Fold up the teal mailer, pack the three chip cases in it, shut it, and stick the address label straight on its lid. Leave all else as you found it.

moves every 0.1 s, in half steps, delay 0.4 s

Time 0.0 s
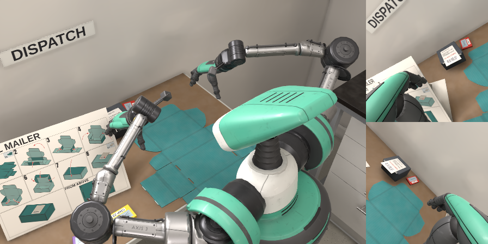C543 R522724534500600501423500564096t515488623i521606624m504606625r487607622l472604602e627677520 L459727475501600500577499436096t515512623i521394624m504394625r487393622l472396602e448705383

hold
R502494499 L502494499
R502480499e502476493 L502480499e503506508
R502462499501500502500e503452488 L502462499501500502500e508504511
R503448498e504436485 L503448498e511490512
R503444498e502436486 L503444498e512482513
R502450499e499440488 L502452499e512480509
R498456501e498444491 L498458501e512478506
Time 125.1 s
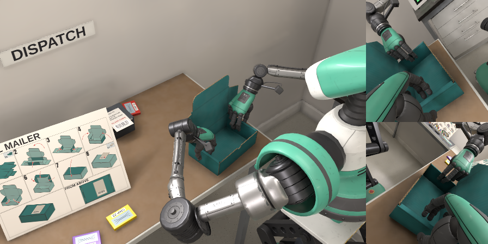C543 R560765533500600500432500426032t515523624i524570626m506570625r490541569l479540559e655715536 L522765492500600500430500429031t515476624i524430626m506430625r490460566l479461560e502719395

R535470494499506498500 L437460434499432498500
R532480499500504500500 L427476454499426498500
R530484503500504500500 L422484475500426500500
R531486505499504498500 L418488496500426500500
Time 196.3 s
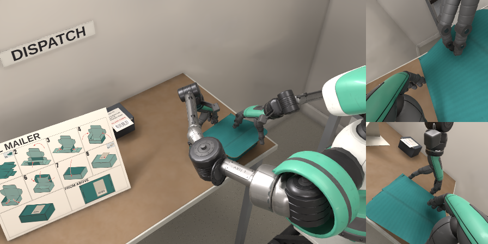C543 R561747502494600496430499572096t515488623i521606624m504607626r488607622l472604602e658713523 L524764522495598483437484424096t515510623i521394624m504393626r488393621l472397603e520703433

R508546497534504532500
R506546495534504532500
R503546500534504532500t500505502e526530478
R498544504531502532500t500506502e519526479 Lt502499500i501500500
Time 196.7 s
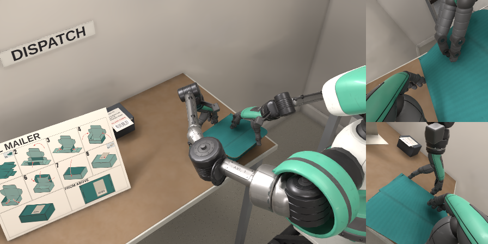C543 R559751504492600499431495572096t515486622i521606624m504607626r488607622l472604602e658715522 L524764522495598483437484424096t516510623i521394624m504393626r488393622l472397603e520703433

R495528506524500522500t500508503
R492510509515500514500t501510504 Li502500500
R487494512504502505500t501511504
R486482515496502498500t502512504 Li503500500
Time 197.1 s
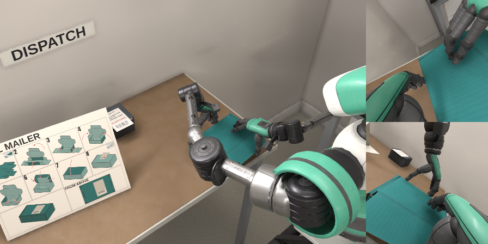C543 R560759503473594519436468570096t515483621i521606624m504607626r488607622l472604602e665721518 L524763522495598483437484424096t515509623i520394624m504393626r488393621l472397603e520703433

R483470520491500492500t502514505 Li504500500
R479462523488500487500t502516505
R475462526485500486500t502519506
R473466527486498488500t502519506 Li506502501
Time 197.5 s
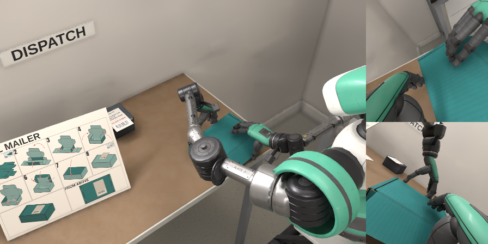C543 R559764505461586532442450564096t514482621i521606624m504607626r488607622l472604602e666724516 L524763522495598483438484424096t515509623i519394624m504393626r488393622l472397603e520703433

R472474530489498488500t502516505 Li506503501
R472480530490500490500t501513503e473480515 L505504496t503498501i506504502
R472490530491500492500t500510502e475482511 Li505505502
R476494525t499507502 Lt504497501i504506502
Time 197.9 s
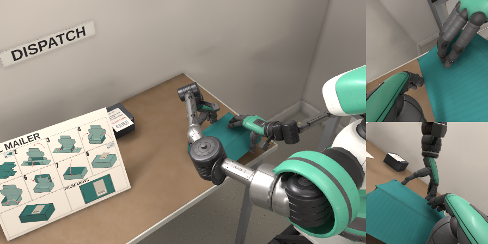C543 R556758507468592524438460568096t515483621i521606624m504607626r488607622l472604602e662720519 L523763523495598483438484423096t515509623i518394624m504393626r488393622l472397603e521703433

R488488514513502515500t498504501 Lt503497501
R503480500532504531500t498501500 Li502505501
R512478493538504534500t498500500 Li501505501
R513480491532502531500t498499500
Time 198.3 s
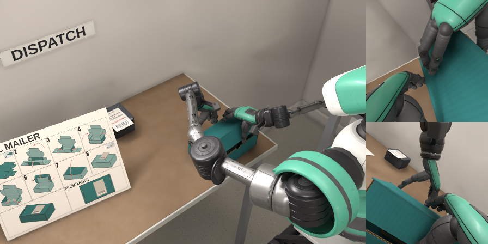C543 R550755513476596515434473570096t517495625i521606624m504607626r488607622l472604602e657716521 L524763523495598482438483424096t515511623i522396625m504393626r488393622l472397603e521702433

R506488495520502520500t498499500 Li500504501
Rt498498499 Lt500499500i500504501
Rt499498499
Rt499499499 Li500504501
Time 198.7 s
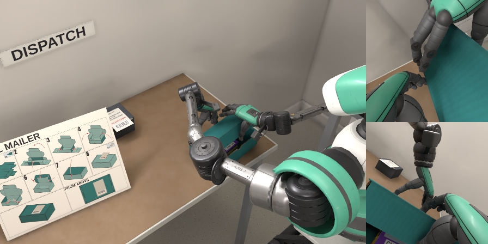C543 R549751515462587531442452565096t516494624i521606624m504607626r488607622l472604602e660719519 L524763523495598483438484424096t517510623i523400626m504393626r488393621l472397603e521703433

R500500500t499499499 Lt499499500i499503501
hold
Rt500501501
Li500501500
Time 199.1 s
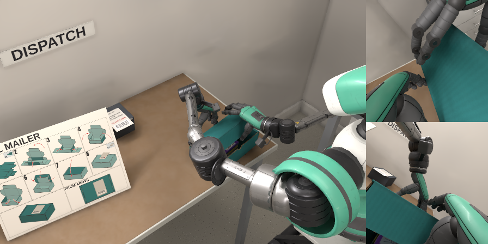C543 R550749514455581538447441561096t515489623i521606624m504607626r488607622l472604602e662721518 L524763522495598483437484424096t517509623i522402626m504393626r488393622l472397603e521703433

Lt500499500
Rt501504501 Li500499499
Ri500497500m500488500r500492501l499494504 Lt500499500i500498499
Ri500486503m500481501r499481503l498484507
